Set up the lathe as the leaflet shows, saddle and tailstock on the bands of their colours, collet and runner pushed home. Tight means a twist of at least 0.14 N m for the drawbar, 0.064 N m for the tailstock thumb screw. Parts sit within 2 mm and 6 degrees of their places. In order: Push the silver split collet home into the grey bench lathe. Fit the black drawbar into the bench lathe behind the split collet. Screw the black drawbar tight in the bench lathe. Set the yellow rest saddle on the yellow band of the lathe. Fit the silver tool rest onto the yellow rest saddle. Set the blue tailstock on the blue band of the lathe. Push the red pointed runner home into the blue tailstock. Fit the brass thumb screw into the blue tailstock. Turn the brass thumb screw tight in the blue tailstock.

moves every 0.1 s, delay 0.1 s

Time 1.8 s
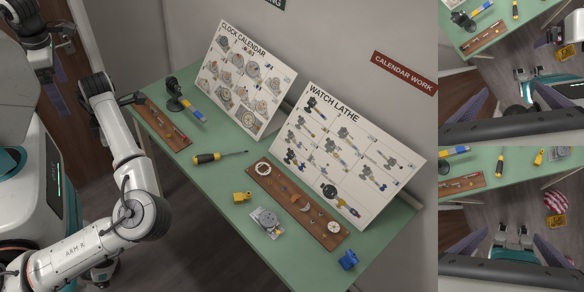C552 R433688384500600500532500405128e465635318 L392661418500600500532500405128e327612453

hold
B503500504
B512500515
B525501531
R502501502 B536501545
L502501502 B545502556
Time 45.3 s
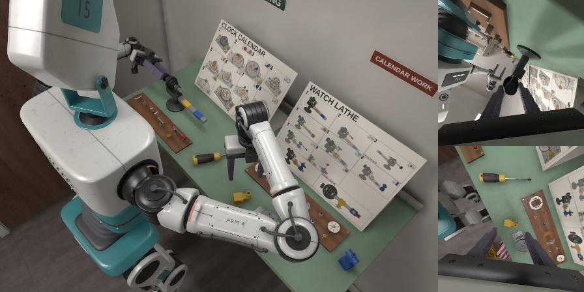C552 R520713389500600500599500513078e539663318 L447721509564500423549577541041e371697497

L500500500463500545500
L500499500463500545500e499492503
L500500500463500545500
L500500500463500545500
L500500500462500545500
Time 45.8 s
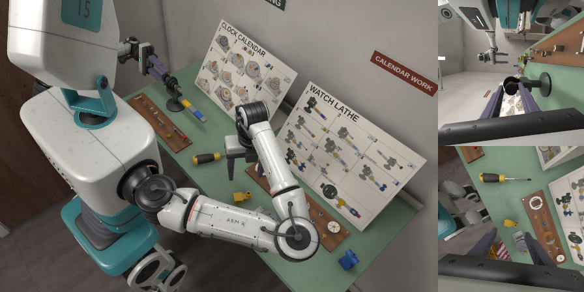C552 R520713389500600500599500513078e539662318 L447721509564500423476595481041e371694498

L500500500462500544500
L500500500463500544500
L500500500463500545500
L500500500463500545500
L500500500463500545500e501492503
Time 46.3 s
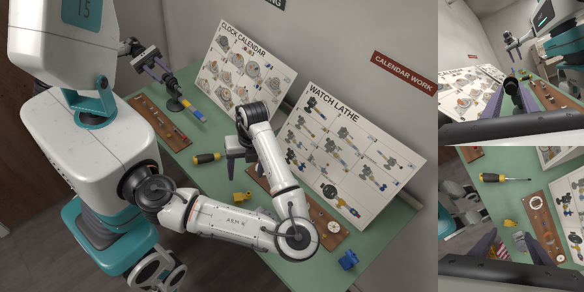C552 R520713389500600500599500513078e539662318 L447721509564500424424515436041e371692499

L500500500462500545500
L500500500462500545500
L500500500463500544500
L500500500463500544500
L500500500465500542494
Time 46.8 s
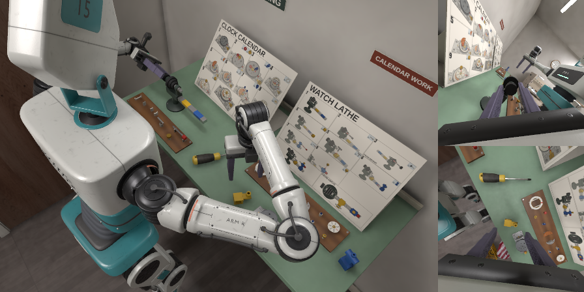C552 R520713389500600500599500513078e539662318 L447721509565500424463413469041e372689500

L500500500478500526500
L500500500492500510500
hold
hold
L499500500500500499494
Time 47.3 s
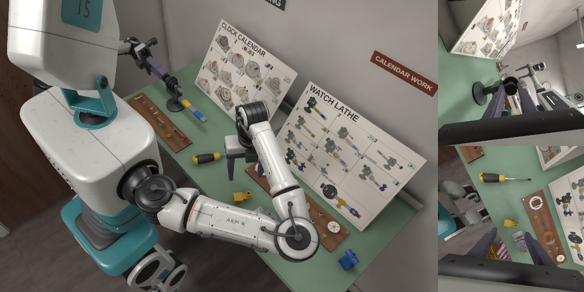C552 R520713389500600500599500513078e539662318 L447721509565500424486402487035e372688500

hold
L500500500500500500494
hold
L500500500500500500494
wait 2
L500500500515500482500
L500500500531500463500
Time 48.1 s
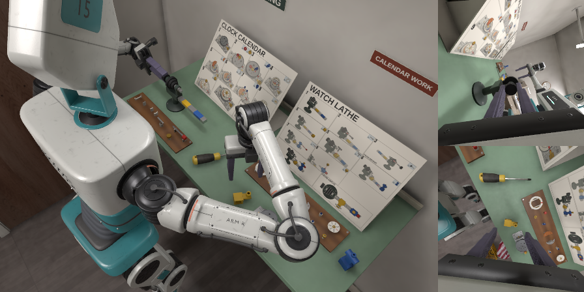C552 R520713389500600500599500513078e539662318 L447721509565500424475406479031e372689500

L500500500536500457500
L500500500537500457500e500502501
L500500500537500456500
L500500500537500456500
L500500500537500456500
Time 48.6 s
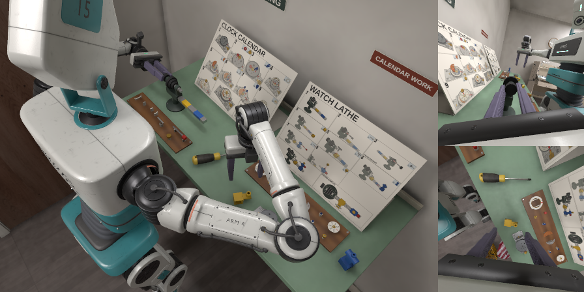C552 R520713389500600500599500513078e539663318 L447721509564500424424485436031e371691499

L500500500536500456500
L500500500536500457500
L500500500537500457500
L500500500537500456500
L500500500537500456500
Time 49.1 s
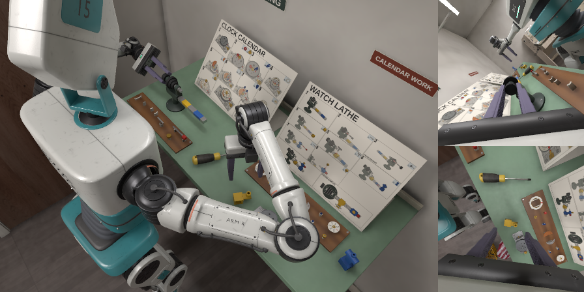C552 R520713389500600500599500513078e539663318 L447721509564500424454580461031e371694498

L500500500536500456500e500502499
L500500500536500456500
L500500500537500456500
L500500500537500456500
L500500500536500456500
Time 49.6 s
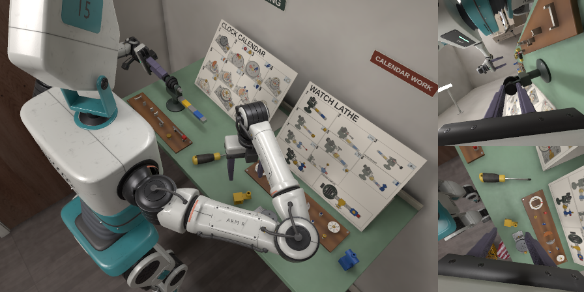C552 R520713389500600500599500513078e539663318 L447721509564500424525594521031e371695498

L500500500536500456500
L500500500537500457500
L500500500537500456500
L500500500537500456500
L500500500535500458500
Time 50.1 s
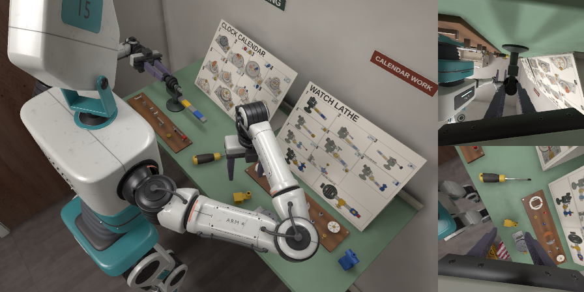C552 R520713389500600500599500513078e539663318 L447721509565500424575516564031e371698496

L500499500526500468504
L500500500516500481500
L500500500508500491500e500497501
hold
L500500500501500499504
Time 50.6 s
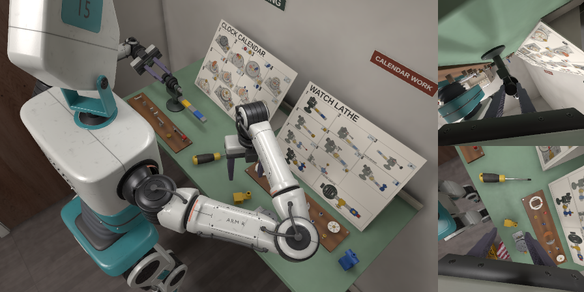C552 R520713389500600500599500513078e539662318 L447721509565500424571464560031e371699496

hold
L500500500500500500500
hold
hold
hold
L500500500500500500511
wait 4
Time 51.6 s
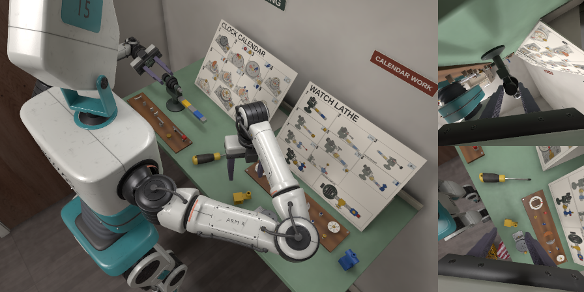C552 R520713389500600500599500513078e539662318 L447721509565500424571464560042e371699496

hold
L500500500484500519500
L500500500469500537500
L500500500464500543500
L500500500463500544500
L500500500462500545500
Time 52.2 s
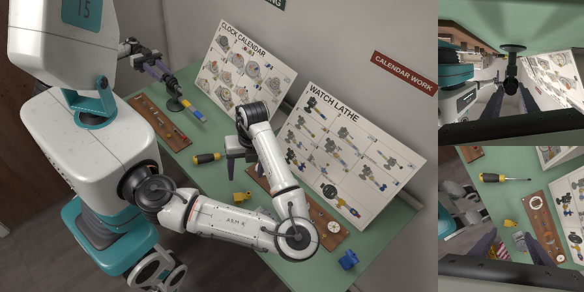C552 R520713389500600500599500513078e539662318 L447721509565500424573531561042e371698496

L500500500465500541493
L499500500478500526500
L499500500492500510500
L500500500499500502493
L500500500500500500493
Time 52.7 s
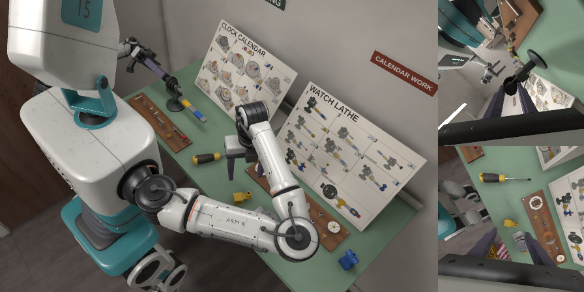C552 R520713389500600500599500513078e539662318 L447721509564500424544582537032e371697497

L500500500500500499493
hold
L500500500500500500493
L500500500500500500504
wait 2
L500500500515500483500
L500500500529500466500
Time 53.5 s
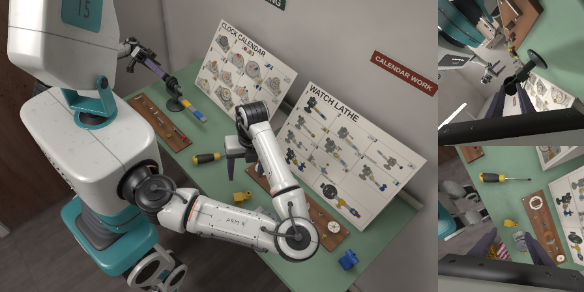C552 R520713389500600500599500513078e539662318 L447721509564500424544582537030e371697497

L500500500534500459504
L500500500534500459500e500502499
L501499500535500458500
L500500500533500461500
L500500500525500471500
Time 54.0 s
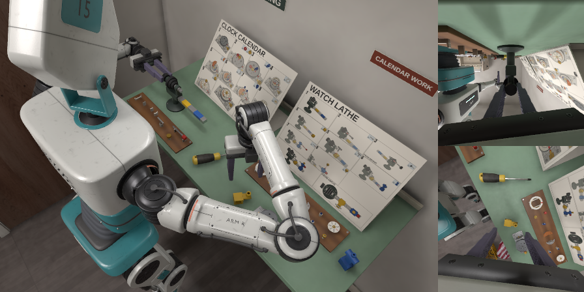C552 R520713389500600500599500513078e539663318 L447721509564500424576494564032e371699496

L500500500515500482500
L500500500507500491500
L500500500503500497500
hold
hold
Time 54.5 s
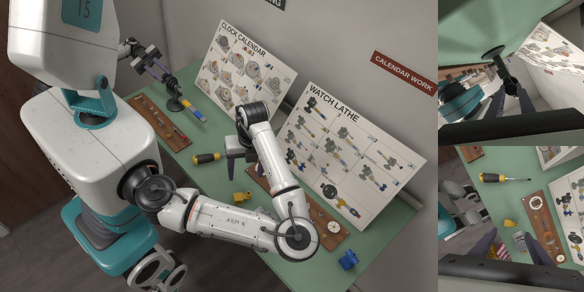C552 R520713389500600500599500513078e539663318 L447721509565500424571465560031e371700496

L500500500500500499511
hold
hold
hold
hold
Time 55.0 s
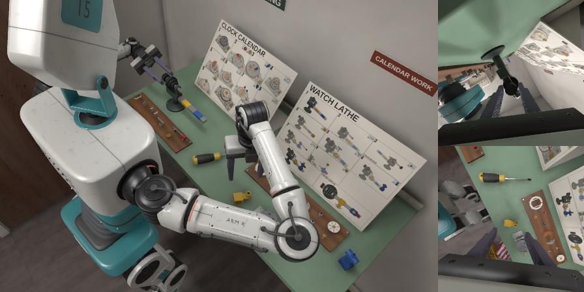C552 R520713389500600500599500513078e539663318 L447721509565500424571464560042e371700496

hold
R500508500 L494499507502500502500
R500518499 L488499514505500505500
R500527499 L486496516516500513500
R499533500 L488493514527500522500
R499534499 L488489513534500529500
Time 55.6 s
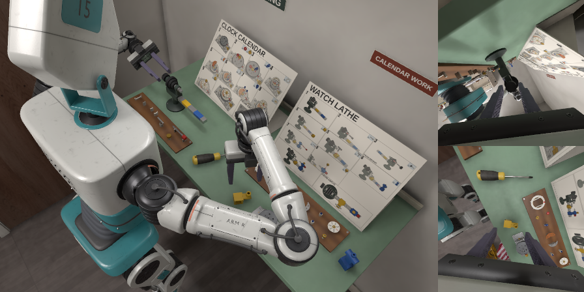C552 R520722389500600500599500513078e539666317 L442720514563522426576465554042e364690499

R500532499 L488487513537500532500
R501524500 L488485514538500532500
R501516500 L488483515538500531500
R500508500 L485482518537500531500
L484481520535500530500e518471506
